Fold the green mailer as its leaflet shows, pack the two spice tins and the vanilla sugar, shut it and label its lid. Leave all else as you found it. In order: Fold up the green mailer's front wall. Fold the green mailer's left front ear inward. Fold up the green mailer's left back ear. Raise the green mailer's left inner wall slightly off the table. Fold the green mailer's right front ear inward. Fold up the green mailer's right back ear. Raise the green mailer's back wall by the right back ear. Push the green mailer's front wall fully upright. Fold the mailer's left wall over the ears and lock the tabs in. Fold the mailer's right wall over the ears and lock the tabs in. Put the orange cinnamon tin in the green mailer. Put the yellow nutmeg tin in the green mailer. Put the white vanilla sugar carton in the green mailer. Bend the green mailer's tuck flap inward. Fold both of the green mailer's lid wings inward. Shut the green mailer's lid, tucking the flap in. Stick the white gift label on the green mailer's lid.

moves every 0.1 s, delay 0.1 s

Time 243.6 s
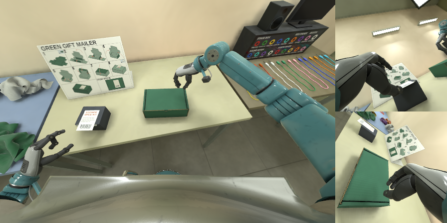C557 R519603356499600502410498543015t515532625i521562626m504562625e590566295 L396612286539543582504588452039t515490625i515417626m506456574e395572183 E500557

L501525510t500497500i500504500
L504524513t500497500i500504500
L504515509t500497500i500505500
L502506504t500496500
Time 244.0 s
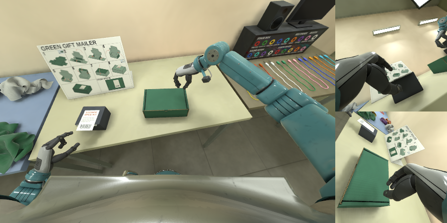C557 R519603356500600503410498543015t515532625i521562626m504562625e590566295 L396621290539542582504588453033t515486624i515421626m506456574e396579189 E500557

Lt500498500i500503500
Lt501491499i501510499m500500498
Lt500499500i500501500m501500500
L501500502t500497500i499500500m500500501
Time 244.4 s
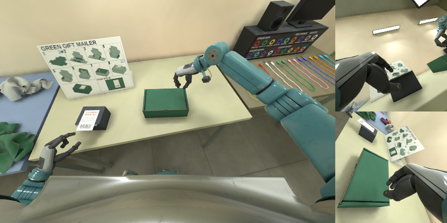C557 R519603356499600503410498543015t515532625i521562626m504562625e590566295 L396622291539542582504588453023t516481624i516429625m506456573e396580190 E500557

L503500506m500500501
L505500510t500496500i500503500
L506500512500499500500t500496499i501506499
L506500512t500498500i500503500
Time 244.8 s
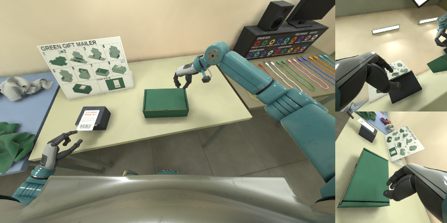C557 R519603356499600502410498543015t515532625i521562626m504562625e590566295 L398622294539542582504588453022t516479624i515428626m506456574e396581191 E500557

L506500512500499500500
L506499512t500495499i500505499m500500499
L505500512t500499500i500502500m499500500
L505500512t500497500i500504500m500500501
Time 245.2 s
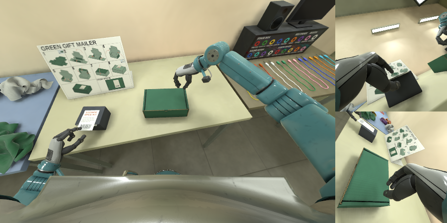C557 R519603356500600502410498543015t515532625i521562626m504562625e590566295 L400622299538542582505588453016t516475624i516433625m506456574e397584194 E500557

L505500512t499498501i499503501m500500501
L504500510t500497500i500504500
L502500505t500496500i500504500
Lt500498500i500502500
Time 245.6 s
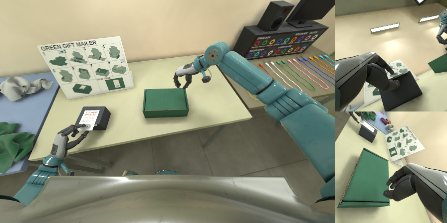C557 R519603356499600502410498543015t515532625i521562626m504562625e590566295 L402622303538542582505588453012t515473624i515436626m506457574e397586196 E500557

Lt500495499i501506498m500500499
Lt499499500i500503500m500500499
Lt499496500i500504500m500499500
Lt500497501m500500501
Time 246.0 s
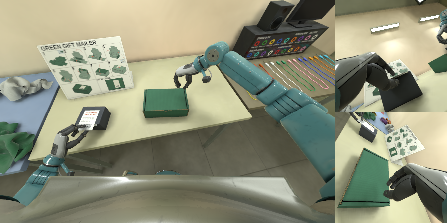C557 R519603356499600502410498543015t515532625i521562626m504562625e590566295 L402622303538542582505588453006t515469624i516440625m506457574e397586196 E500557

Lt500496500i500505500
Lt500496500i500505500
Lt500495500i500505500
Li501505500
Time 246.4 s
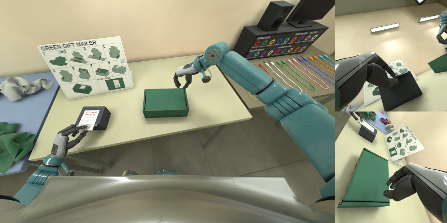C557 R519603356499600502410498543015t515532625i521562626m504562625e590566295 L402622303538542582505588453000t515465624i516445626m506457575e397586196 E500557

Lt500495500i500501500
Lt500495500
Lt500497499i500501499
Lt501493497i502511496m500500498
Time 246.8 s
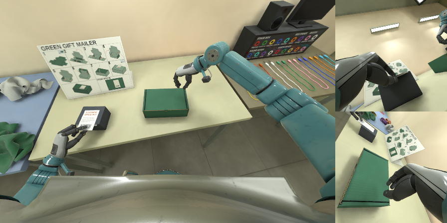C557 R519603356499600503410498543015t515532625i521562626m504562625e590566295 L402622303538542582505588453000t515461625i516445626m506457575e396586196 E500557

Lt501487495i503519493m500500497
Lt502482493i504523491m500500497
Lm500500497
Lt502482493m500500497e512509498
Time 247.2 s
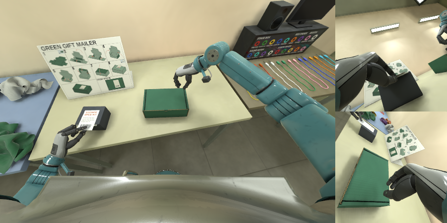C557 R519603356499600503410498543015t515532625i521562626m504562625e590566295 L402621303538541583505588453000t515460624i517448626m506456572e396586196 E500557

Lm500500497e523516497
Li503520491m500500497e528519498
Lm500500497e528518500
L500502500e528518503
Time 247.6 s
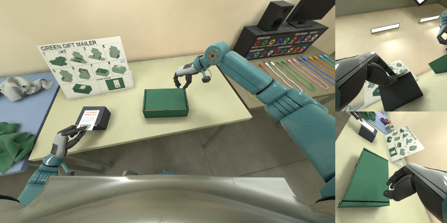C557 R519603356499600503410498543015t515532625i521562626m504562625e590566295 L402621303538541583505588454000t515460624i517449626m506456568e404591196 E500557

Lm500500497e529518505
Le530518508
Le529517509
R500500500 L500497497m500499498
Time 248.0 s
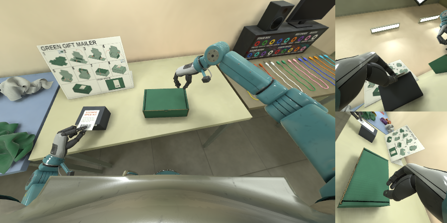C557 R519603356499600502410498543015t515532625i521562626m504562625e590566295 L402621303538541583505588454000t515460624i518449626m506456565e416598198 E500557

L500491494499501500500
L500483491500502500500e499493490
L499476492e499493489
L500473495
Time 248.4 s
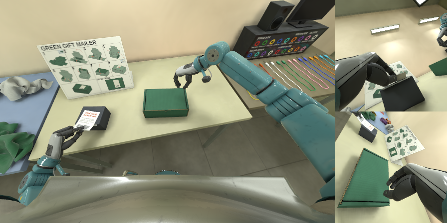C557 R519603356499600503410498543015t515532625i521562626m504562625e590566295 L402616301539541582504588453000t515459624i518450625m506455563e419599197 E500557

L500470497t503483493
L500463499
L501458501
L513463507500500500500
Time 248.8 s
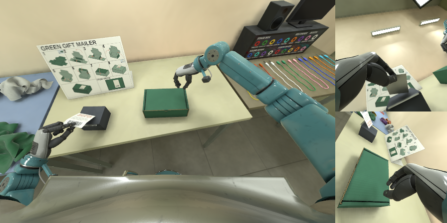C557 R519603355499600502410498543015t515532625i521562626m504562625e590566295 L402602300539542582504588453000t515459624i518450625m506455563e417595191 E500557

L527473513
L540485518e507504501
L548493521
L551497523t504483493
